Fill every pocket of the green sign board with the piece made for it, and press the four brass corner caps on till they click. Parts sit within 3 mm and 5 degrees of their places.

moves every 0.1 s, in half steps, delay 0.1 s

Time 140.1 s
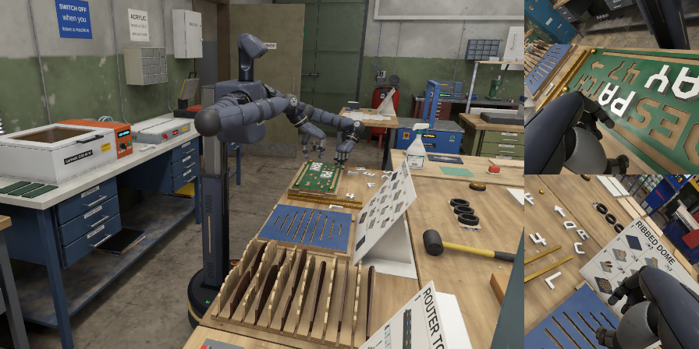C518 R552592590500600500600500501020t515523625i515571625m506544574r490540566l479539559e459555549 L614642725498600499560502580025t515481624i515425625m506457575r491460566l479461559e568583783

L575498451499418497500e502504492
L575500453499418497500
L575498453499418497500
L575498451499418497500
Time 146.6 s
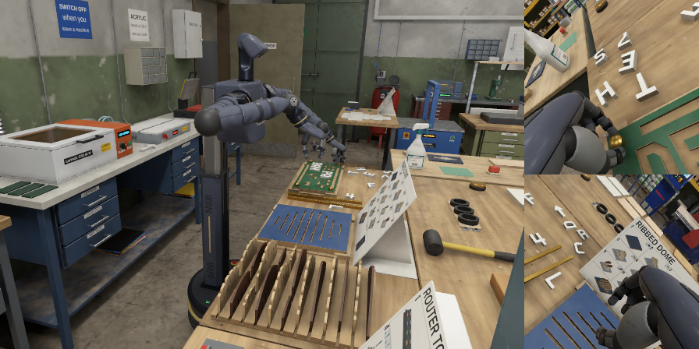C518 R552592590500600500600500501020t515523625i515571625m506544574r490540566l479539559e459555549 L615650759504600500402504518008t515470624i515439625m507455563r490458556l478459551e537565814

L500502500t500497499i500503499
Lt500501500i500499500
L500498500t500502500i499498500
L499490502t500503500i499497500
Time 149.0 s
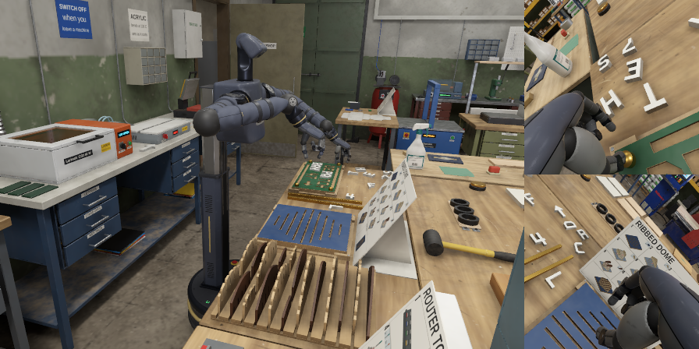C518 R552592590500600500600500501020t515523625i515571625m506544574r490540566l479539559e459555550 L620646758503600500402503518017t514475623i515430626m506457574r490460566l478461560e540566812

L484492504
L466494506
L467506504t499500500
L481518501
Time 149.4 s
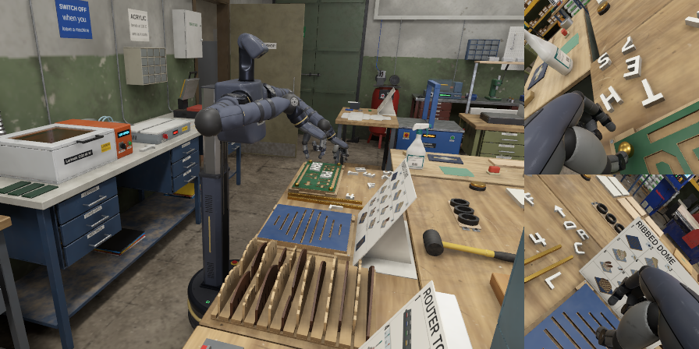C518 R552592590500600500600500501020t515523625i515571625m506544574r490540566l479539559e459555549 L615646759504600500402504518018t516477624i515430626m506457574r490460566l478461560e537563814

L495522501
L502518501
L502510501
hold
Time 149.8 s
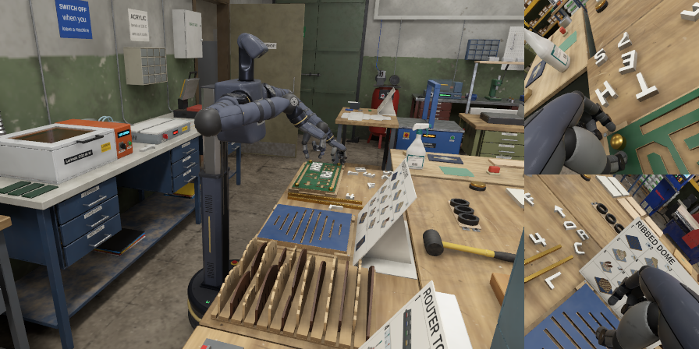C518 R553592590500600500600500501020t515523625i515571625m506544574r490540566l479539559e459555549 L615650760504600499402504518018t515476624i515430626m506457574r490460566l478461560e537565814

hold
hold
Lt500496500i500506499
L500502500t500495500
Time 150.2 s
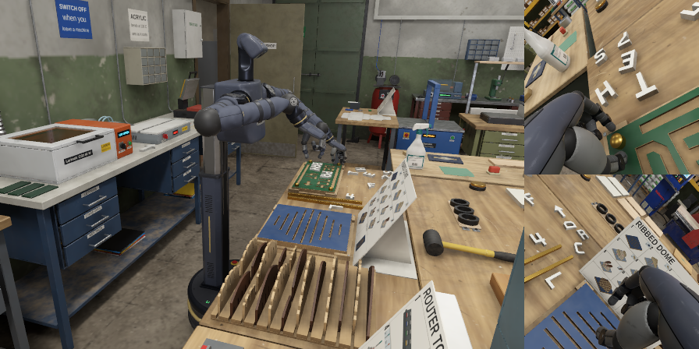C518 R552592590500600500600500501020t515523625i515571625m506544574r490540566l479539559e459555549 L615650760504600500402504518017t515476624i515431626m506457574r490460566l478461560e537565814

L500502500i500506500
Lt500496500i500504500
Lt500496500i500504500
Lt500496500i500501500
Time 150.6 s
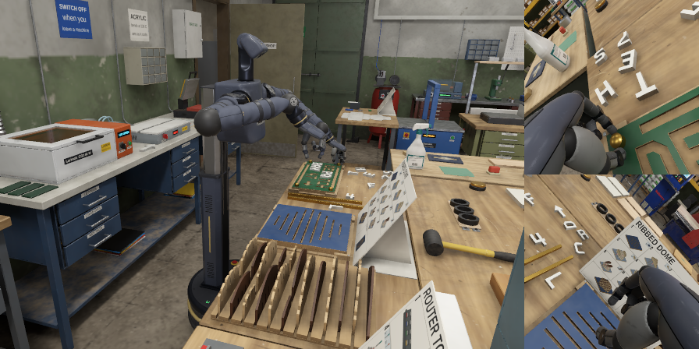C518 R552592590500600500600500501020t515523625i515571625m506544574r490540566l479539559e459555549 L615650760504600500402504518009t515471624i515437626m506457574r490460566l478461560e537565814

Lt500500499i500501500
Lt501496499i501506499r500500499l501500499
L500500500t501492498i502510497m500500497r500500497l501500497
L500496500t501489497i502512496
Lm500500497r500500497l501500497
L500494500t500489497m500500497r500500497l500500498
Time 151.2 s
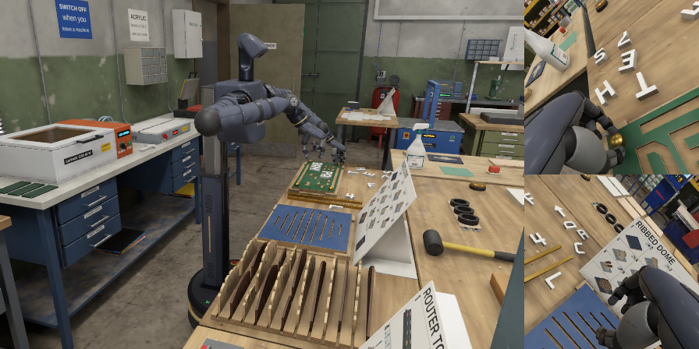C518 R553592590500600500600500501020t515523625i515571625m506544574r490540566l479539559e459555549 L615650760504600500402504518007t515470624i516438625m506457572r490460564l479461557e537565814

Lm500500497l500500498
Lm500500497r500500497l500500498
Lt501489497m500500497l500499498
Lm500500497r500500497l500499498
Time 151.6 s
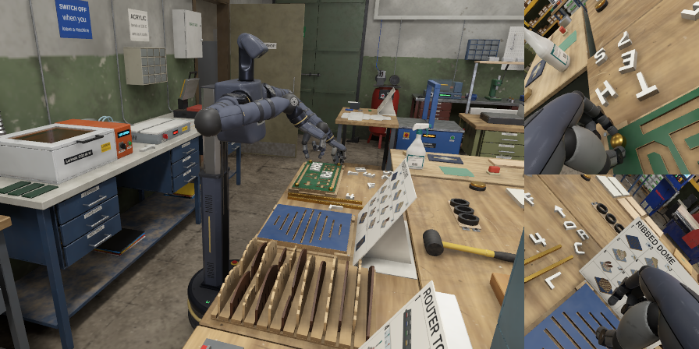C518 R553592590500600500600500501020t515523625i515571625m506544574r490540566l479539559e459555549 L615650760504600500402504518007t515470624i516438625m506456568r491460560l479461554e537565814

Lt501491498i501508498
L498496499t500497499i500503499m500500501r500500501l500501500
L498498499t500501500i500499500m500500502l500501501
Lt500502500i500498500
L498494499t500503500i500497500
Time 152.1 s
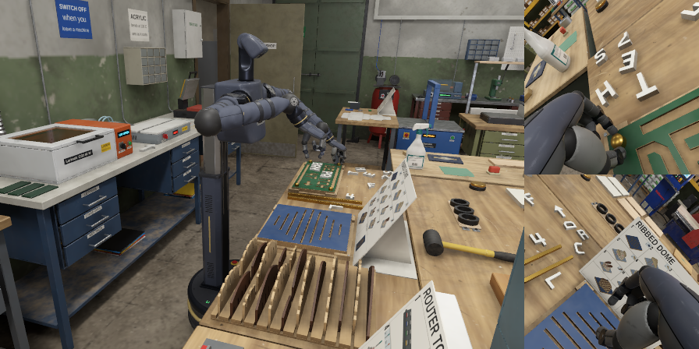C518 R552592590500600500600500501020t515523625i515571625m506544574r490540566l479539559e459555549 L615649760504600500402504518010t516471624i516437626m506456567r491460560l478461553e537564814

L500486500t500504500i500496500
L500476500t500504500i500494500m500500502r500500502l500500503
L500470500i499495500m500501504r500499504
L500468500t500502500l500500503
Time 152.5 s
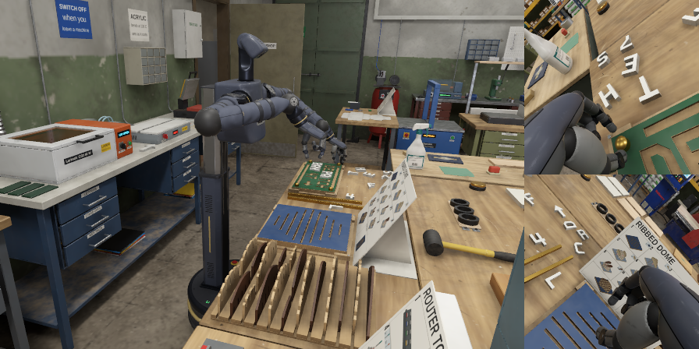C518 R552592590500600500600500501020t515523625i515571625m506544574r490540566l479539559e459555549 L615645760504600500402504518017t515475624i516431626m506457569r491460562l478461556e536562815

L498480499m500501503r499499503l501500503
L498492499m500500502r499500502l500500502
Lm500500502r500500502l500500502
Lm500499502
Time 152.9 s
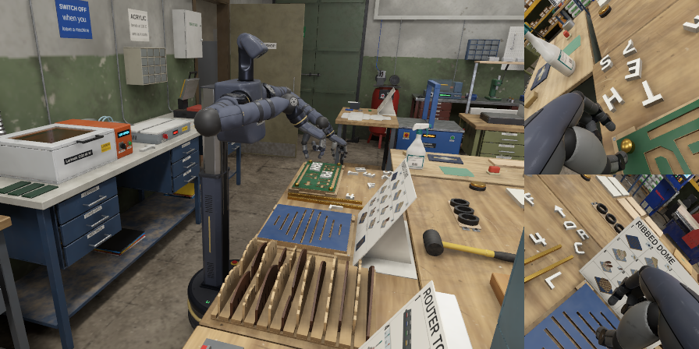C518 R552592590500600500600500501020t515523625i515571625m506544574r490540566l479539559e459555549 L615642759504600500402504518018t515476624i515429626m506458573r490459565l478461559e535561815

L503500499500498500500t500504500i500496500
L520500486500486500500t500509500i500491500
L540500470500470500500e544538475
L563500451500452500500e574556452
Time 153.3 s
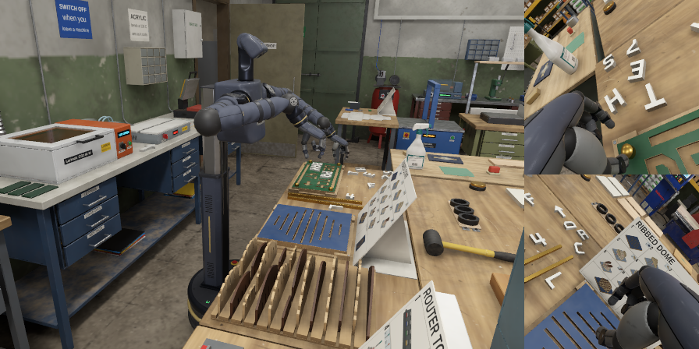C518 R552592590500600500600500501020t515523625i515571625m506544574r490540566l479539559e459555549 L619642757504600500400504507029t515484624i515422626m506457574r490459566l478461559e540565813

L583498437502438501500i500499500e594568429
L595498428502430501500
L599500423500424500500
L593506427500428500500
